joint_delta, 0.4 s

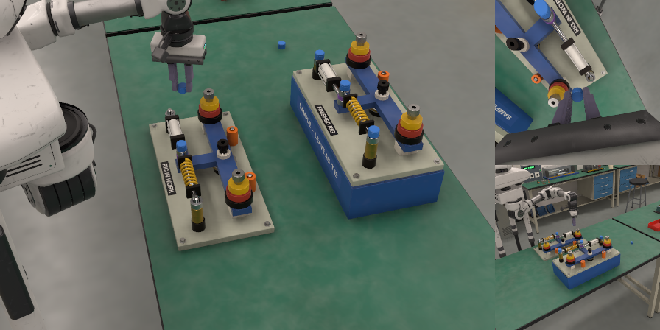R joints -96 99 80 111 78 96 110, 593 284 953, 1 0 -100, -80 60 0, 21. Torso joints 589. Base. Camera 118 -864 1837, 36 65 -67, 87 -49 -1

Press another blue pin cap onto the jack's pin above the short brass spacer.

R449468546529546467457479 B500500500
